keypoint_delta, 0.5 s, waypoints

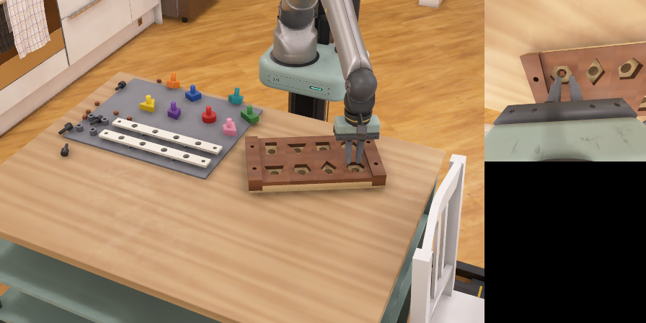R 279 1033 1381, 0 100 -1, -100 0 -4, 15. Camera 1098, -1 60 80, 100 1 0

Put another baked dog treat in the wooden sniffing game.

R323479578510501495491501508
